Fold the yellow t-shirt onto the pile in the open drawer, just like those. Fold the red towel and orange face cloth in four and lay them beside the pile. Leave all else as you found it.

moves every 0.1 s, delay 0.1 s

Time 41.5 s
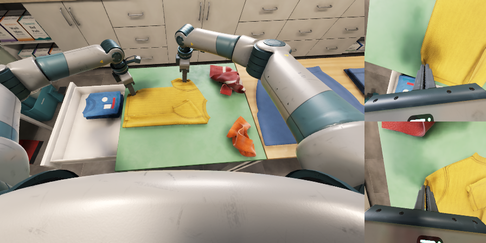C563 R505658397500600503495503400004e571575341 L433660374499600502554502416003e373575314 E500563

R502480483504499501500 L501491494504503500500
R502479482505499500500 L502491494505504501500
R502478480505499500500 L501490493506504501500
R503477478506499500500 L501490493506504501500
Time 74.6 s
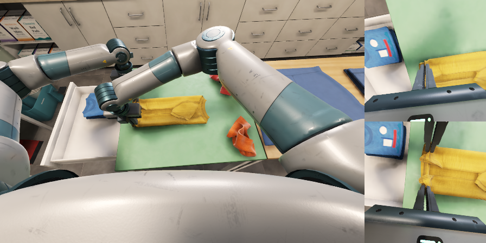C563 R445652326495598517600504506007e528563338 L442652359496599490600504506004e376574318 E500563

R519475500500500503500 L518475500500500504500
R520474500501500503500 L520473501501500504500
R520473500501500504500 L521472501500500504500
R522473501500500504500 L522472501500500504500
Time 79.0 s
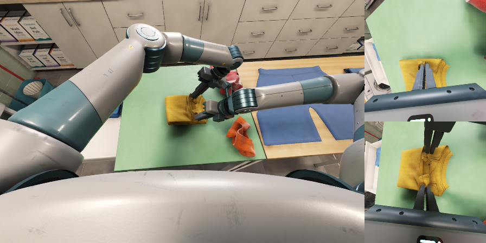C563 R519653332451584521587549505006e634574312 L517653364450587497587550505004e475564338 E500563

hold
hold
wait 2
R498499499 L497499499
hold
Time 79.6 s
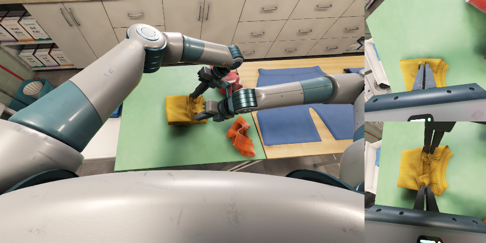C563 R519653332451584521587549505006e634574312 L517653364450587497586550505004e475564338 E500563

R498499499
hold
hold
R499497499500500500512 L499498499500500500514
R499496499500500500524 L499496499500500500526
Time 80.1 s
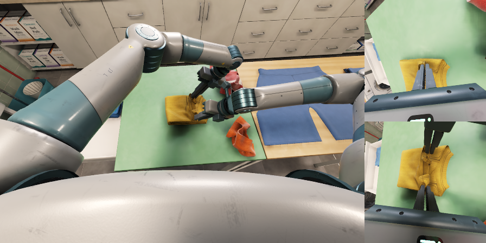C563 R519653332451584521587549505007e633574312 L516653364450587497587550505010e475564338 E500563

R499494499 L499494499
R499494499500500500512 L499493499500500500512
R499494499 L499493499
R499494499500500500510 L499494499500500500510
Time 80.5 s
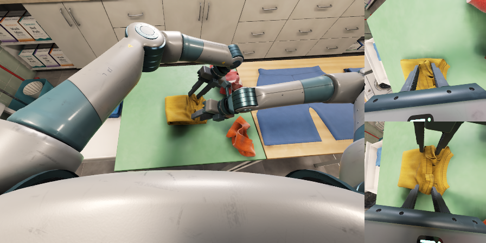C563 R519651332451584521587550505042e634573312 L516652364450587496586550505042e475563338 E500563

R499495499 L499495499
R499496499500500499508 L499496499500500499508
R500498499500500495500 L500498499500500495500
R501499499500500490506 L500499499501500490506
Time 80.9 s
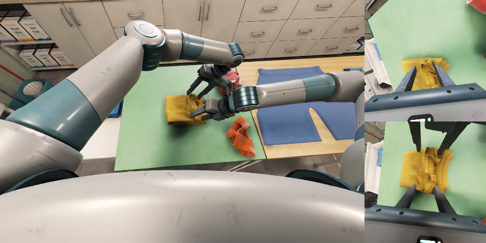C563 R519650332451585521587549505060e633572313 L516650364450587496587550505060e474562339 E500563

R501500499500500486500 L500500499501500486500
R500501499500499484500 L500501500501500484500
R500501498500499483500 L500501499501500483500
R500501499501499483500 L501501499501500483500
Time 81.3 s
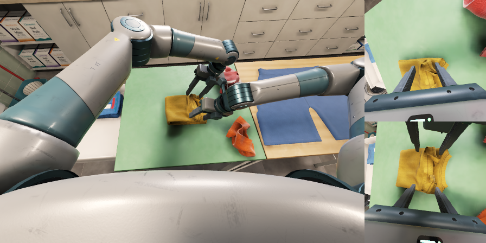C563 R520650332464591521593536505066e625569321 L517651365464593498593536505066e462561342 E500563

R500500499500500483500 L500500498501500483500
R499500499500500484500 L500499499501500483500
R499500499500500484500e460488526 L499499499501500484500
R499500499500499485500 L498499499501500485500
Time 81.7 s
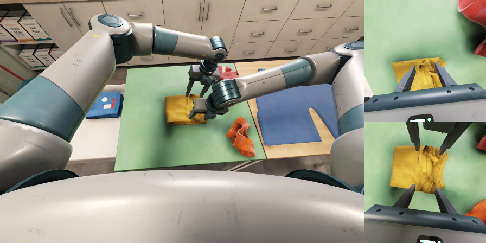C563 R520651332481596521598518505066e612567330 L517651365482598499598518505066e448561344 E500563

R499500499500499486500 L498500498501500487500
R499499499500500488500 L498500499501500488500
R499499499500500492500 L499500498500500492500
L499499499
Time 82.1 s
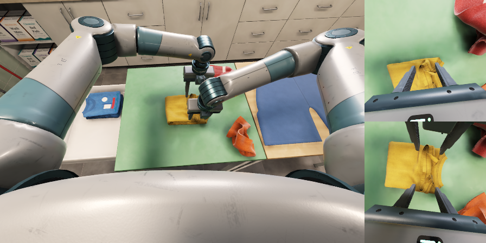C563 R520651332496598521600503506066e602564336 L517651364497600500600503506066e438563344 E500563

R499499499500500498500
hold
hold
hold
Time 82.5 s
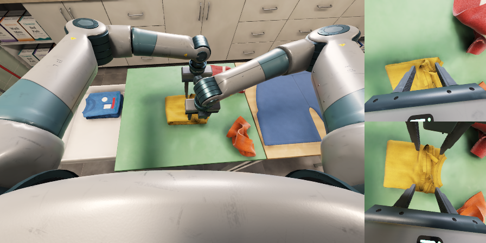C563 R520651332499598520600500506066e600563336 L517651364500600500600500506066e437563344 E500563

hold
R500501499 L499501499
R500503499 L499502498
R500505499 L500504498
R500505500 L500505498
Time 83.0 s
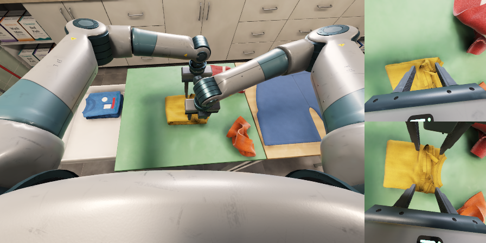C563 R520652332499598520600500506066e600564336 L517652364500600500600500506066e437564344 E500563

R499505500501500500500 L500505498501499499500
R500505500 L500505498
R500504499 L500504498
R500503499 L501503498
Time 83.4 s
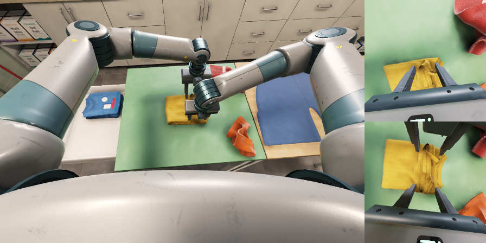C563 R520653332499598521600500506066e600565336 L517654364500600500600500506066e437565343 E500563

R501502500 L503502498
R503501500 L504501499
R506500501 L507500499
R509500500 L509500500
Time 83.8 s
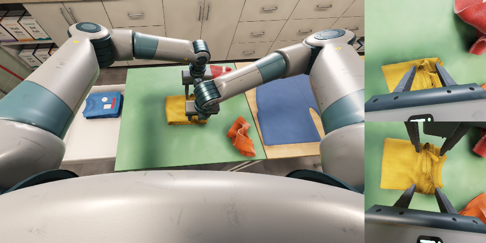C563 R521654332499598521600500506066e601566336 L518655364500600500600500506066e438566343 E500563

R512500500 L512499499
R514500500 L514499499
R515500500 L515499499
R515499500 L515500500
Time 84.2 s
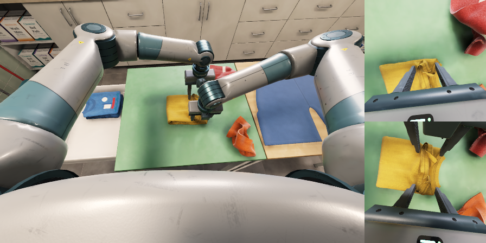C563 R525655333498598521600500506066e606565334 L522655364500600500600500506066e443566343 E500563

R514500500 L514500500
R512500500 L512500499
R511501500 L510500500
R510500500 L510500499
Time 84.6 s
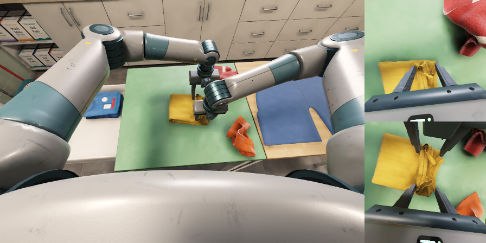C563 R529655333498598521600500506066e610565331 L527655364500600500600500507066e447567343 E500563

R510500500 L510501500
R509501500 L509501500
R508501499 L509501499
R508501499 L508501499
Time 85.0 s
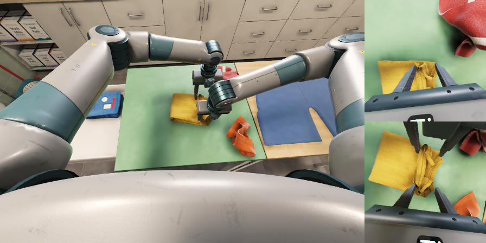C563 R533655333498598521600500506066e614564330 L530656364500600500600500506066e451567343 E500563

R507501499 L507501500
R507501500 L506501500
R506501500 L506500499
R505501500 L505500499
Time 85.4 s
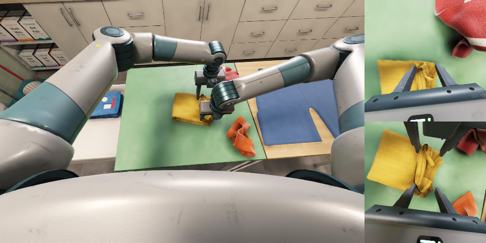C563 R535656333498598521600500506066e616564328 L533656365500600500600500506066e453568342 E500563

R503500499
hold
R500499499
hold
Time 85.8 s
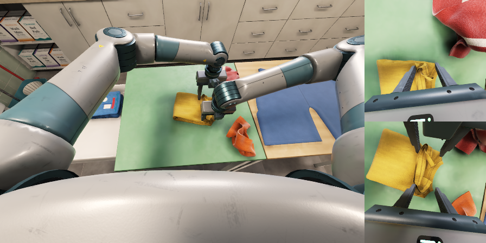C563 R537656333498598521600500506066e617564328 L534656365500600500600500506066e454568342 E500563

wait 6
R499495499 L499495499
R499490499 L499490499
R498486499 L498486499
R497484499 L497484499
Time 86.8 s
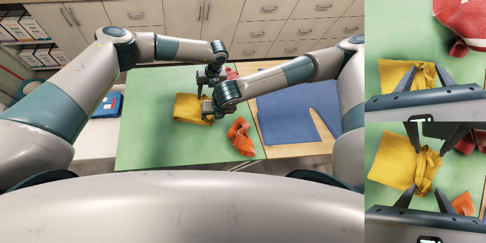C563 R537654333499598521600500506066e617563328 L534654365500600500600500506066e454567343 E500563

R495485499e497488504 L495485499
R494485499500500500460 L494485499500500500460
R493488498500500500460 L494488499500500500460
R493491499500500499460 L493490499500501500460
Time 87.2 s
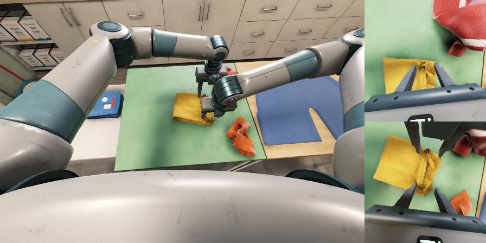C563 R535650333498598521600500506033e616559329 L532650365500600501600500506030e452564343 E500563

R491494499500501498476 L492493499499502498479
R488496499499503496500 L489495498499503497500
R484497498499504495500 L485497498499504495500
R480497498499504495500 L482498497499504495500
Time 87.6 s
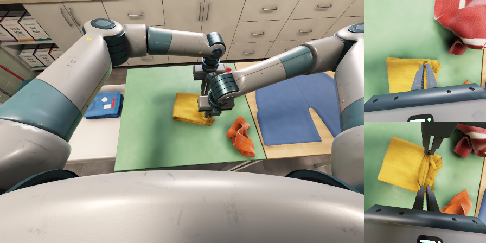C563 R532648333502598520600497503009e610559332 L529648364503600500600497504008e446563344 E500563

R477497497499504495500 L478498497499504495500
R475498497498504495500 L478498496498505495500
R476498497498505494500 L479498496498505495500
R478499497498505494500 L480498497498505494500
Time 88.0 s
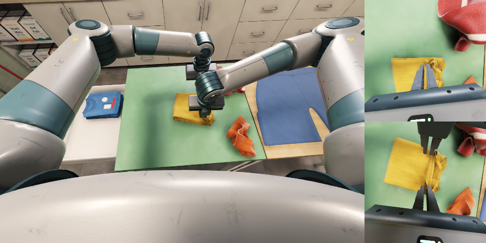C563 R525648333509598518600491499009e598559338 L523648364509600498600491498008e436564344 E500563

R482498498499505494500 L483498497499504495500
R487499498499504495500 L487498498499504495500
R492499498500503496500 L493499497499504496500
R497501498 L497501499
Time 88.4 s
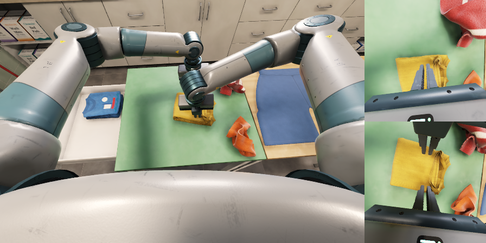C563 R520648332516597516599485494009e588560341 L518648363514599496599485494008e429565343 E500563

R499504499500501499500 L500504499
R500507499 L500507499
R500510499 L500509499
R500511499 L499511499
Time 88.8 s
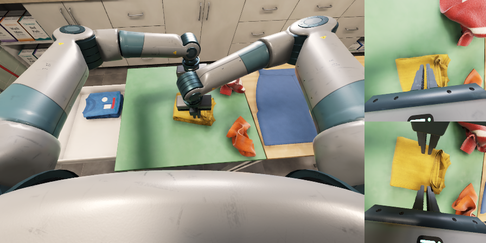C563 R519650332517597516598484493009e587561341 L518650363515599495598484493008e428567342 E500563

R499512499 L499512499
R499513499 L499513499
R500513499 L500513499
R500512499 L500511499
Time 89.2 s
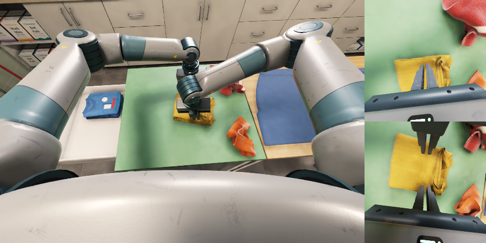C563 R519654332517597516598484493009e587564340 L518654363515599495599484493008e428570342 E500563

R500508499 L501508498
R500504499500500500497
L500501499
R500499499500500500505
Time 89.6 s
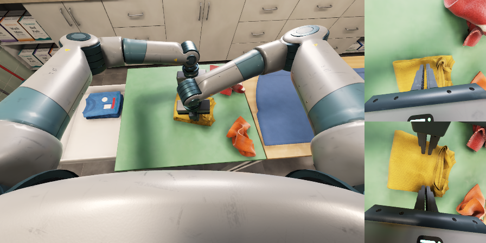C563 R519656332517597516598484493002e586566340 L518656363515599495599484493008e429571341 E500563

R500499499
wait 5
L501499499
hold
hold
R501500499
